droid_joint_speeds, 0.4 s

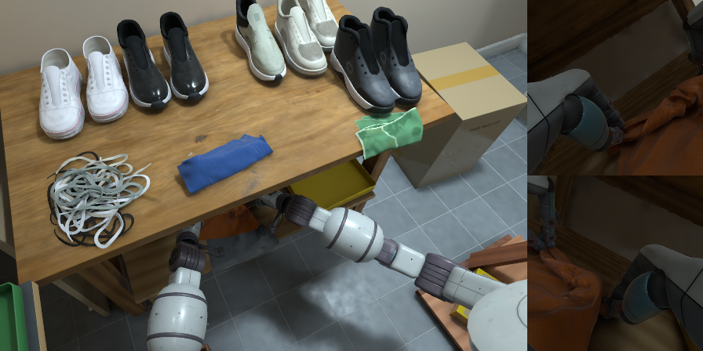R joints 76 10 -42 84 -1 -43 42, 939 97 383, 37 25 -89, 89 16 42, 0, tips 20 53 152, 30 63 155, 6 60 154. L joints 75 45 -42 87 17 -17 37, 962 286 409, 55 -16 -82, -79 23 -57, 0, tips 22 -47 154, 31 -64 155, 6 -61 153. Torso joints 89. Base. Camera 342 345 1495, 50 -25 -83, -43 -90 1

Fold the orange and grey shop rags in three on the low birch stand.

[0.00, 0.00, 0.00, -0.01, 0.00, 0.01, 0.00, 1.00, 0.000, 0.000, 0.000, 0.000, 0.000, 0.000, 0.000, 0.000, 0.000, 0.15, 0.19, -0.30, 0.14, 0.24, -0.27, 0.05, 1.00, 0.000, 0.000, 0.000, 0.000, 0.000, 0.000, 0.000, 0.000, 0.000, 0.002, 0.000, 0.000, 0.000]
